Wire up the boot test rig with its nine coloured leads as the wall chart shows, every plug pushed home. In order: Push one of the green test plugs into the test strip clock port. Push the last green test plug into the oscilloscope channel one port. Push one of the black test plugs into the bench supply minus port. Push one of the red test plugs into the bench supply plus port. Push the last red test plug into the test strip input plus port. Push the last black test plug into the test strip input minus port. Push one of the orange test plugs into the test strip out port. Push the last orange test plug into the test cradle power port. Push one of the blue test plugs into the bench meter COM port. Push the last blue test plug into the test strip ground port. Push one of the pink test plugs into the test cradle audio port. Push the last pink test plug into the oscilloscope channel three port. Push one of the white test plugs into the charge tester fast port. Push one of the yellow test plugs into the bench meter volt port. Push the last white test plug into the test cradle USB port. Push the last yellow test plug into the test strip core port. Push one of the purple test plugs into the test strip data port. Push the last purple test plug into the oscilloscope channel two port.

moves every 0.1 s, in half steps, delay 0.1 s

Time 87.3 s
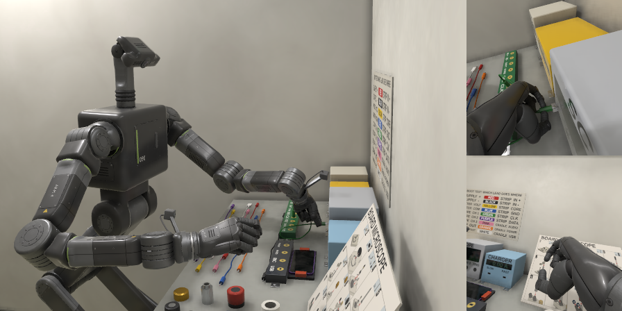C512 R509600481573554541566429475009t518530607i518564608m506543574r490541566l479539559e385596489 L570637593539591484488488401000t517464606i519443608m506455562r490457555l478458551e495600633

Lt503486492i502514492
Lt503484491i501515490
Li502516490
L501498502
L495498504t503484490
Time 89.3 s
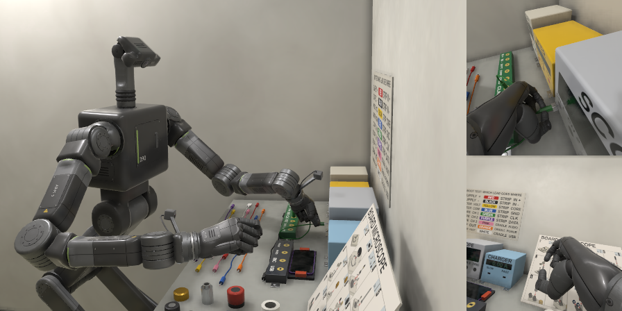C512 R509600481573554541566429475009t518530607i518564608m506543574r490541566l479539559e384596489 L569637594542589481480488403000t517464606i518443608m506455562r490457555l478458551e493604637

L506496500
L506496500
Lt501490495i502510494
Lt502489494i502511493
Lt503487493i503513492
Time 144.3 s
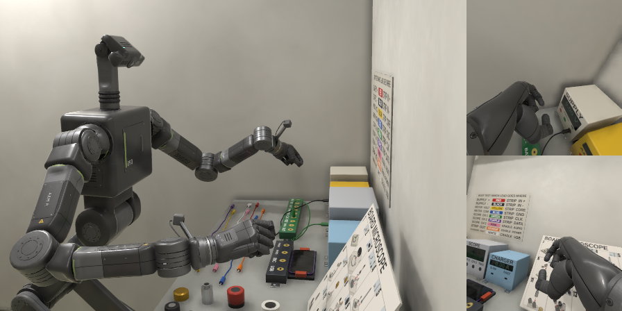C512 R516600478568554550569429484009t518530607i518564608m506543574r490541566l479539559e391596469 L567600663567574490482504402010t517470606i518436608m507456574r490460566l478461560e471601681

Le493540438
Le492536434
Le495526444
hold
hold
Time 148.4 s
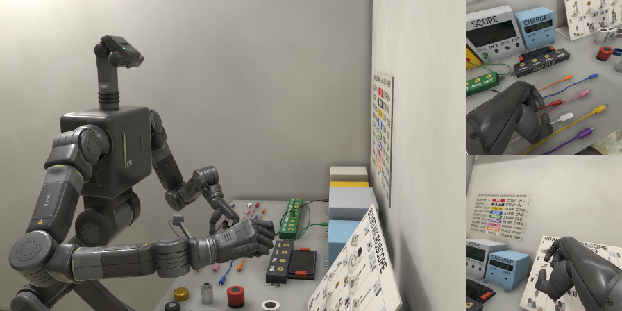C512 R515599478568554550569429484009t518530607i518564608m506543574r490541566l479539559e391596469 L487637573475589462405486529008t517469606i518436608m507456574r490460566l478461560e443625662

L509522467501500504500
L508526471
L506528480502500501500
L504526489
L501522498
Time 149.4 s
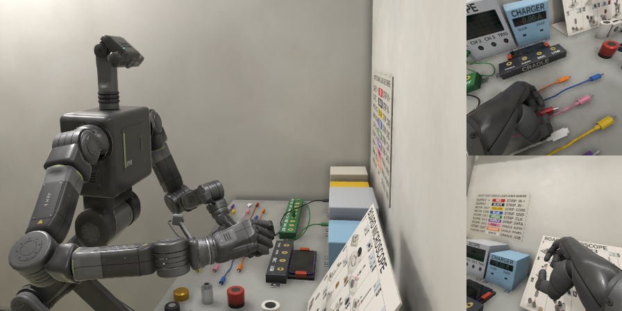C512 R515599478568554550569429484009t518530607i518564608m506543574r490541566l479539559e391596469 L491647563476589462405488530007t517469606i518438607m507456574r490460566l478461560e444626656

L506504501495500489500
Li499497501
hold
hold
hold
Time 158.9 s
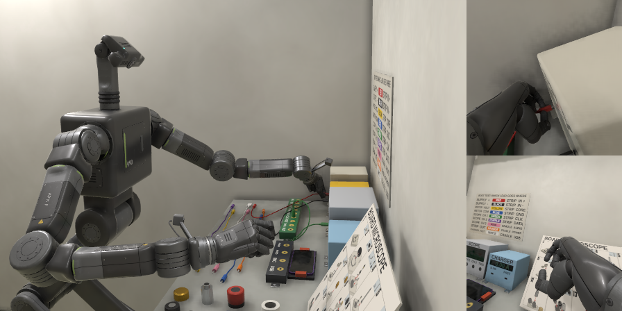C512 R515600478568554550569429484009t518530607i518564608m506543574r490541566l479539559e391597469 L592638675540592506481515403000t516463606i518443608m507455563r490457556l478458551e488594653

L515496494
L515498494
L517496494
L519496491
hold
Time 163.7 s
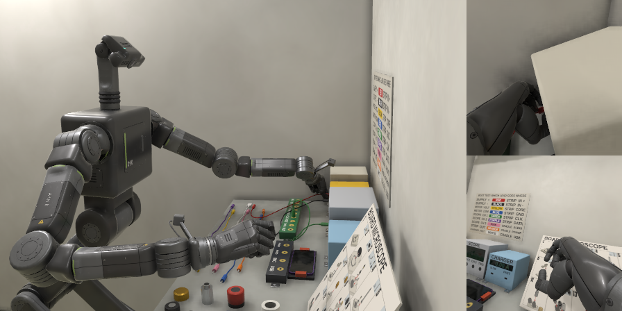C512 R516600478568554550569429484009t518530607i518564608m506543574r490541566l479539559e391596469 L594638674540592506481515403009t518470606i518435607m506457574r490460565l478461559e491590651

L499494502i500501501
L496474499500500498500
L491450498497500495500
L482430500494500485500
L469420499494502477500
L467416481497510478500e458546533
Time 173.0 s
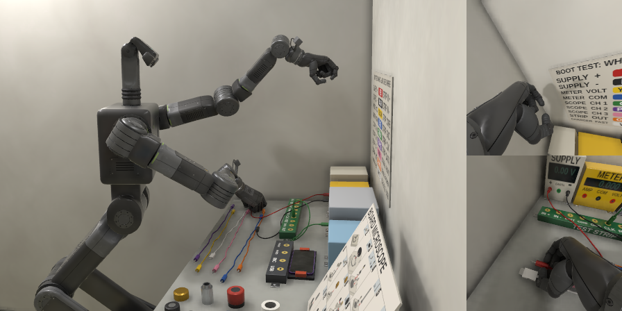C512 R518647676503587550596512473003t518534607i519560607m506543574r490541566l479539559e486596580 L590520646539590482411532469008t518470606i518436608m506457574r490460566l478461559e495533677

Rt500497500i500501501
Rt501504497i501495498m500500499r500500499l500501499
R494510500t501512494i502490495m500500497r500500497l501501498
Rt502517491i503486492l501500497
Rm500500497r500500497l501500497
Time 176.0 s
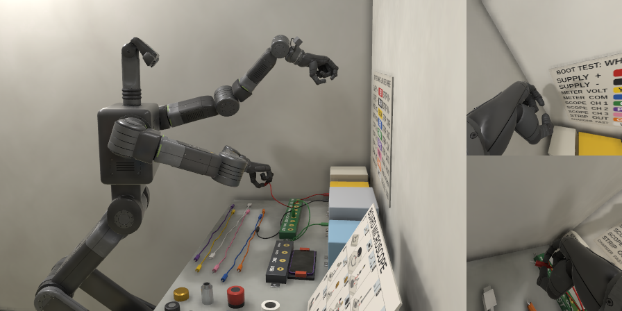C512 R532623676535594507585466541001t518536605i519558607m507545562r490543556l478542551e494581583 L590520646539590482411532469008t518470606i518436608m506457574r490460566l478461559e495533677

R520494499479476479500t501508497i502492496e500504494
R520494499479476479500t501507497i502493496e502500494
R522498499479476481500i501493496e502500494
R524496497479476479500t501506497e500504492
R522498497479476479500t501507497e498508492
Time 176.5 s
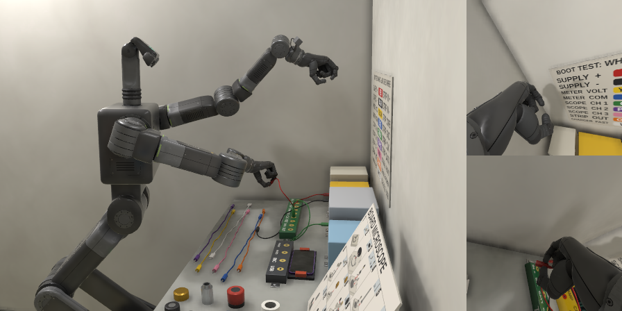C512 R539622677551586498565462566001t518536606i519558607m507545562r490543556l478542551e495580582 L590519646539590482411532469008t518470606i518436608m506457574r490460566l478461559e495533677

R524496497479476479500t501506497e498508494
R524498499479476481500t501508497i502492496e500500492
R526500498479476479500t501509496i502491495e500502492
R528500498479476479500t501511494i502489493e500502492
R526502498479476481500t501509495i501490494e502498492
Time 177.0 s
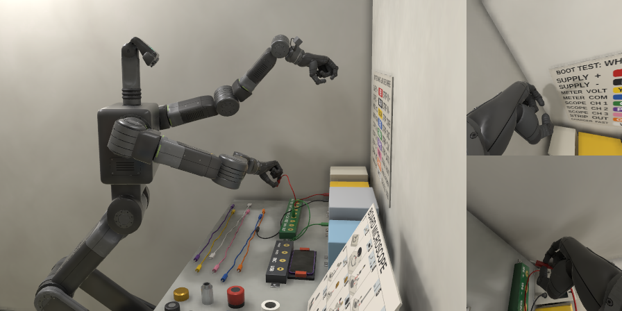C512 R547622676568573495541467585000t518536606i519557607m507545562r490543556l478542551e495581580 L590519646539590482411532469008t518470606i518436608m506457574r490460566l478461559e495533677

R528500498479476479500t501508496i502491495e502500492
R528500498479476479500t501505497i502494496e502498492
R528502496479476479500t501506497i502493496
R528500496479476479500i501494496
R526502496479476481500t501508496i501492495
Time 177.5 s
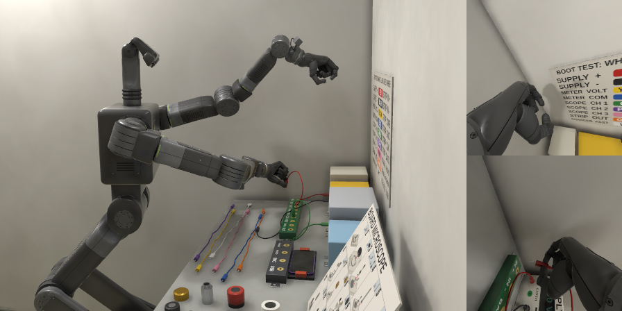C512 R555622676581558499516480597001t518536606i519557607m507545562r490543556l478542551e496580578 L590520646539590482411532469008t518470606i518436608m506457574r490460566l478461559e495533677

R528504496479476481500t501506497i501494496
R528512496483478483500i501494497e500498504
R526522498485482485500e492518508
R520532497489488489500t501507497i501493496e485532509
R512534497t501506497i501494496e483534511
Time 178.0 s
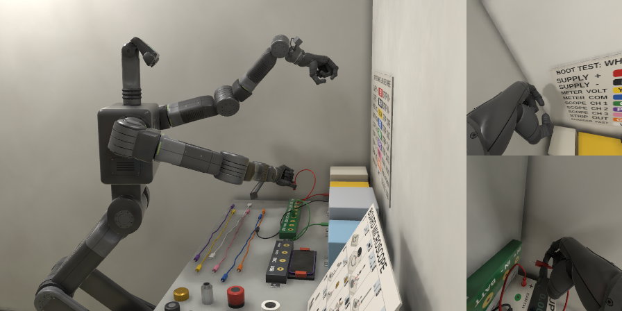C512 R563625676589544507494497600001t518536606i519557607m507545562r490543556l478542551e496579578 L590519646539590482411533469008t518470606i518436608m506457574r490460566l478461559e495533677

R506524496e485524509
R500510498e492512506
R498500498e498504502
hold
hold
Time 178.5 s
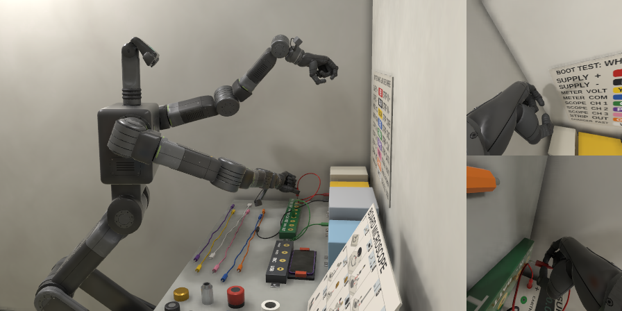C512 R565631675590542508491500600001t518536605i519557607m507545562r490543556l478542551e494584580 L590519646539590482411532469008t518470606i518436608m506457574r490460566l478461559e495533677

hold
R500498500504498498500
R502500500506498496500
R500502498504500496500
hold
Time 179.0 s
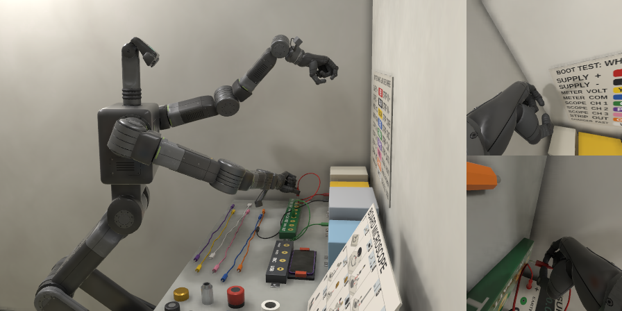C512 R566631675591541510490497600001t518536605i519557607m507545562r490543556l478542551e493586580 L590519646539590482411532469008t518470606i518436608m506457574r490460566l478461559e495533677

R498500500
R498502500
R498504500
R498504498
R498504498
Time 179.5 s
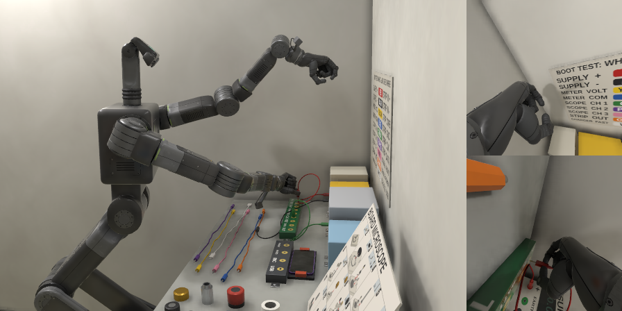C512 R566632675591540510491497600001t518536605i519557607m507545562r490543556l478542551e492588580 L590519646539590482411532469008t518470606i518436608m506457574r490460566l478461559e495533677

R498504498
hold
Rt501507497i501492495
R498500498t501509496i501490494
Rt502511495i502489493
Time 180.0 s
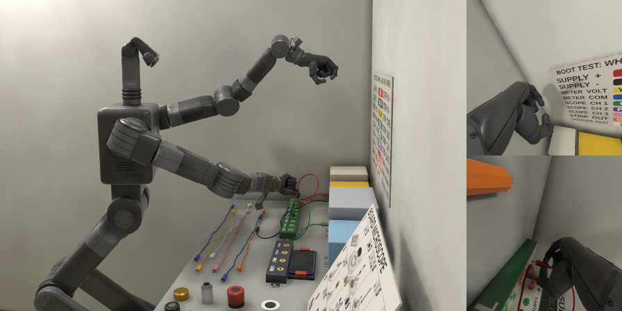C512 R566633675591540510491497600001t518536605i519558607m507545562r490543556l478542551e491588580 L590519646539590482411532469008t518470606i518436608m506457574r490460566l478461559e495533677

Rt502512494i503488492
Rt502514493i503486491
Ri503485491
hold
R498500498
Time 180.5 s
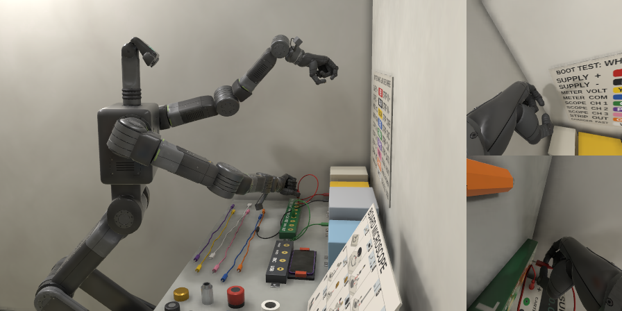C512 R566633675591541510491497600000t518536605i518558607m507545562r490543556l478542551e491588580 L590520646539590482411532469008t518470606i518436608m506457574r490460566l478461559e495533677

R498504498
R498508496
R498512496
R498514496
R498514496
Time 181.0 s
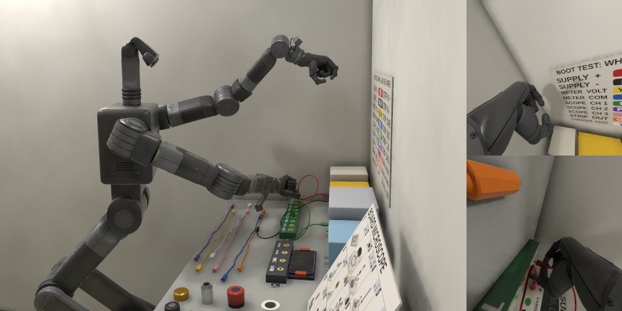C512 R566634675591540510491497600000t518537605i518558607m507545562r490543556l478542551e490590581 L590519646539590482411532469008t518470606i518436608m506457574r490460566l478461559e495533677

R498516494
R498518494
R498518494
R498518494
hold
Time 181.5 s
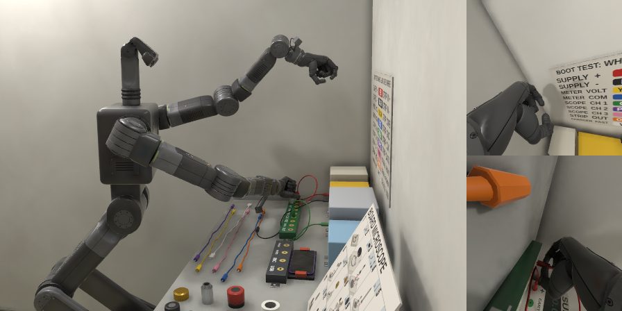C512 R566636675591540510490497599000t516537605i518558608m507545562r490543556l478542551e489591581 L590519646539590482411533469008t518470606i518436608m506457574r490460566l478461559e495533677

hold
hold
R500504496
R500500500t504510495i503488492
R500498500t501503499i501496498
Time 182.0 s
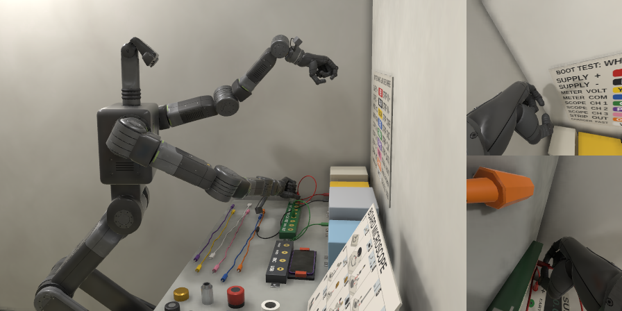C512 R566636675591541510491496599000t516537605i518558608m507545562r490543556l478542551e489591582 L590520646539590482411533469008t518470606i518436608m506457574r490460566l478461559e495533677

Rt500499500i500501500
Ri500502500
Rt500498500i500502500
Rt500498500i500503500
Rt500495501i499504500
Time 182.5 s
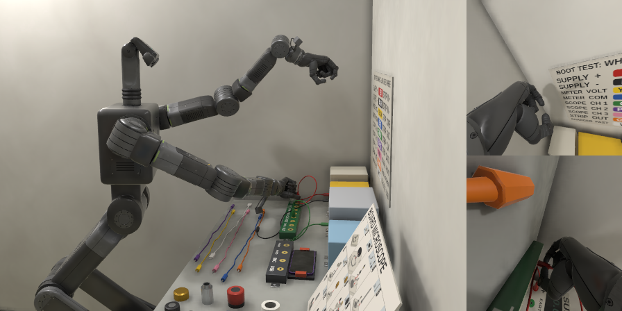C512 R566636675591541510491497600003t516535605i518560607m507545562r490543556l478542551e489591582 L590519646539590482411532469008t518470606i518436608m506457574r490460566l478461559e495533677

hold
Rt500498500i499503500m500499504r500499502l500499501
Rt501499500m500499506r500498506l501498505
Rr500499504l500499504
Rt501499501m500500506r500497504l501498504
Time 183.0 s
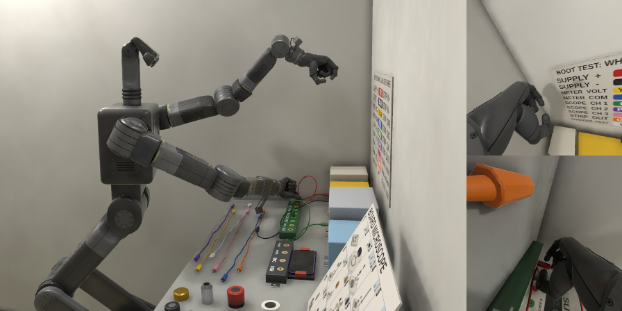C512 R566636675591540510491497600009t516531606i518564608m507544567r490542560l478540554e489591582 L590519646539590482411532469008t518470606i518436608m506457574r490460566l478461559e495533677

Rm500500505r500498504l500499504
Rm500499505
Rl500501503
R494496498r500500502l501500502
R474490496
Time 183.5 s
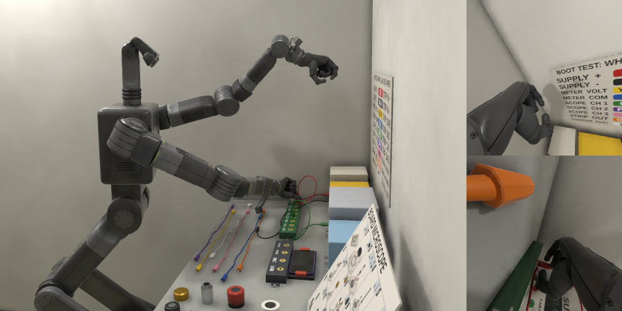C512 R566636675591540510491497600009t517530607i518565608m507543574r490540564l478539559e489591582 L590519646539590482411532469008t518470606i518436608m506457574r490460566l478461559e495533677

R452478495r500501501
R440454492502502502500
R443438487506506504500
R449446477511512513500
R458462467517520519500
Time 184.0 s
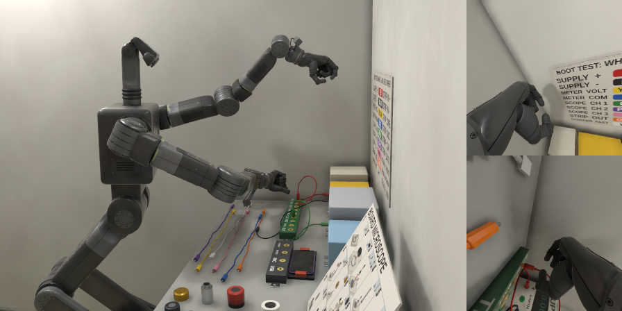C512 R553627673590543508494494600009t517530607i518565608m507543574r490540566l479539560e492589572 L590519646539590482411533469008t518470606i518436608m506457574r490460566l478461559e495533677

R466476464519522521500e494512468
R470484464521524521500e490516471
R474490464521524521500t500503499i500498499l500500499
R474494464521524521500t500501500i500499500l500501500
R476494463521524521500t500502499i500498499l500500499
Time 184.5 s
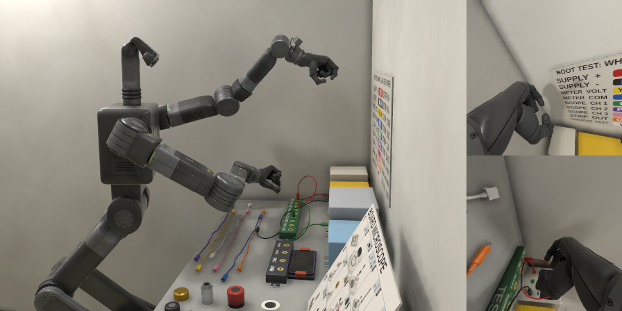C512 R545623663581559500517476596008t517531606i518564607m507543574r490540566l479539559e490593563 L590519646539590482411532469008t518470606i518436608m506457574r490460566l478461559e495533677

R476494465521522521500t501504499i501496499m500500497r500500497l500500498
R476496463521522521500t500499500i500500501m500500501r500500501l500500501
R476496465519524521500i500501501r500500501l500500501
R476496463519524521500
R474496464521522521500
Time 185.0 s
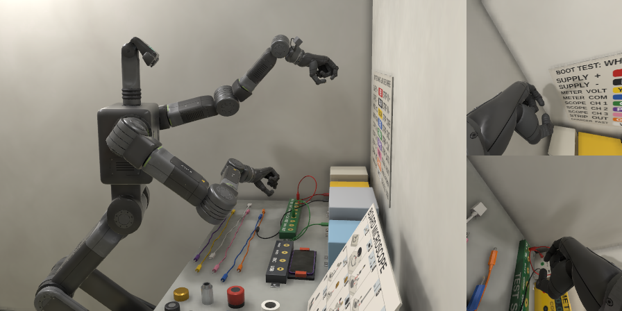C512 R538622653566575497543465583007t517531606i518563608m507543574r490540566l478539560e484600557 L590519646539590482411532469008t518470606i518436608m506457574r490460566l478461559e495533677

R476496463521522521500
R476496463519524521500e483516481
R476496465519524521500
R476498463519522523500
R476496463521522521500
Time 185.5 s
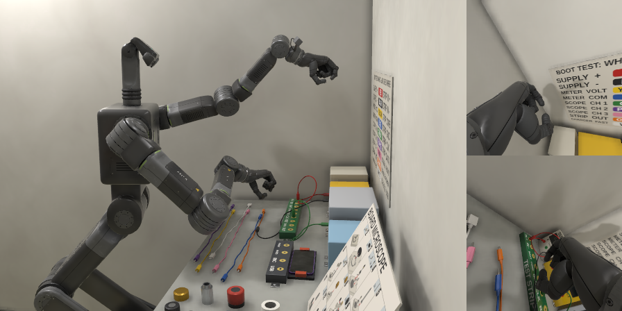C512 R531622643550587501566462565008t517530606i518564608m507543575r490540566l478539560e478605551 L590520646539590482411532469008t518470606i518436608m506457574r490460566l478461559e495533677

R476496463521524521500
R476496463519524521500
R476498463519522521500
R476498461521522523500
R476498461521524523500
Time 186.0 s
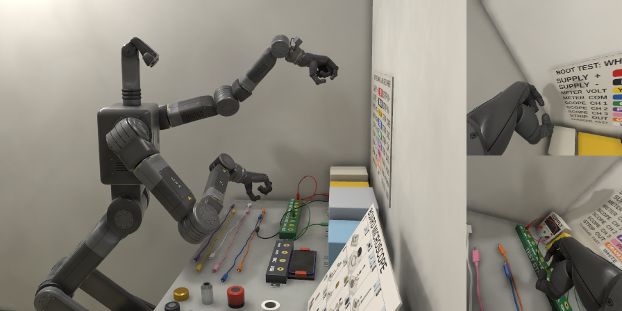C512 R525622633532594510585467542008t517530606i518564608m507543575r490540566l478539560e471610546 L590519646539590482411532469008t518470606i518436608m506457574r490460566l478461559e495533677

R476498463519524521500
R476498463519524521500e475508478
R476498463521522521500
R476498463521522521500
R476500461519522523500
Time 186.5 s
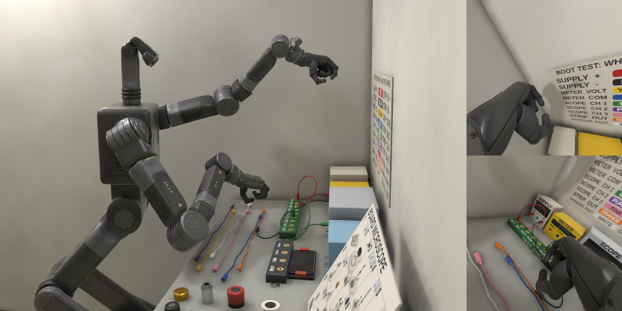C512 R518622623516596523597480517008t517530606i518564608m507543575r490540566l478539560e463614540 L590519646539590482411533469008t518470606i518436608m506457574r490460566l478461559e495533677

R476500461519522523500
R476502461519522521500
R476506461519524521500
R478512463521522521500
R482520463521522521500
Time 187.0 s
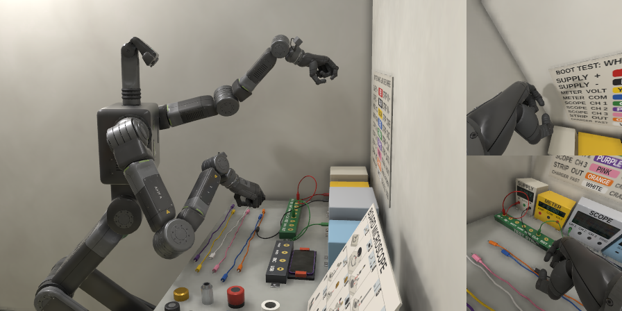C512 R511624613503592539600500493008t517530606i518564608m507543575r490540566l478539560e454616534 L590519646539590482411532469008t518470606i518436608m506457574r490460566l478461559e495533677

R490534465517518517500
R496548472513516515500
R501550482
R506540492502504502500
R504522498
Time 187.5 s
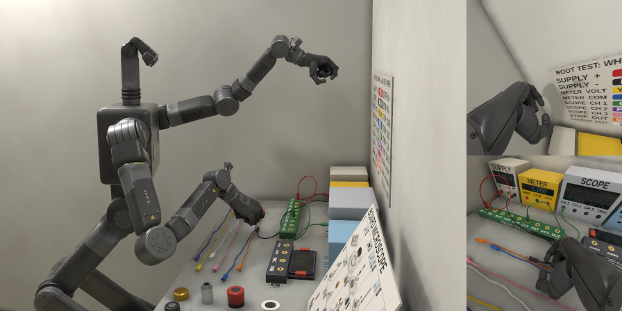C512 R510634606497587550597514481008t517530606i518564608m507543575r490540566l478539560e442618528 L590519646539590482411533469008t518470606i518436608m506457574r490460566l478461559e495533677

R500506502500500500500
hold
hold
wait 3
R498496504
hold
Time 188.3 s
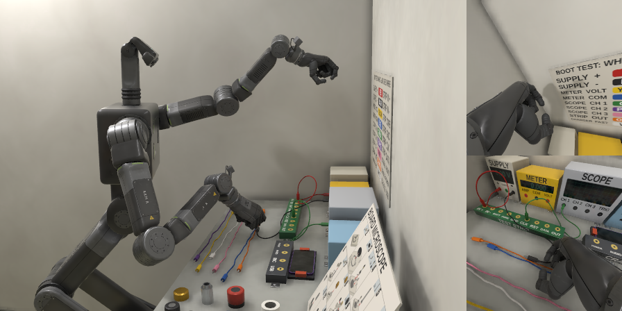C512 R510636606497586550597514481008t517530606i518564608m507543575r490540566l478539560e441618528 L590519646539590482411533469008t518470606i518436608m506457574r490460566l478461559e495533677

hold
hold
R507508510500502502500
R517516521500504502500e517508521
R522520527500506502500
R522522527500506504500
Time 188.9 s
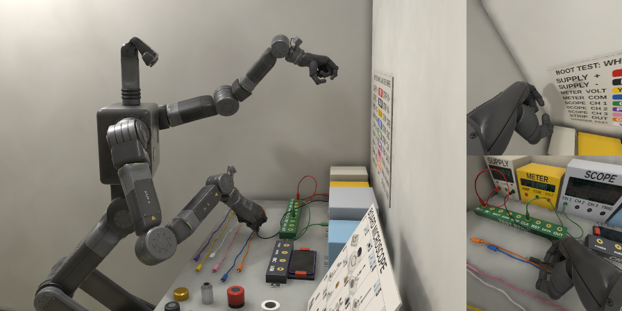C512 R512638608497586550597515480008t517530606i518564608m507543575r490540566l478539560e442619531 L590519646539590482411533469008t518470606i518436608m506457574r490460566l478461559e495533677

R517526523500506504500
R513528517500506502500
R505526510
R502522502
R504512500500500496500
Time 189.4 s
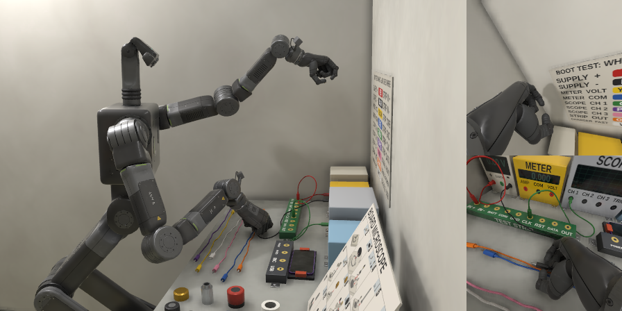C512 R517645613497586550595518475008t517530606i518564608m507543575r490540566l478539560e444622537 L590519646539590482411533469008t518470606i518436608m506457574r490460566l478461559e495533677

R508504498498500494500
R510502497496500492500
R514502497497500488500i499502501
R514502497497500488500
R512502497497500490500
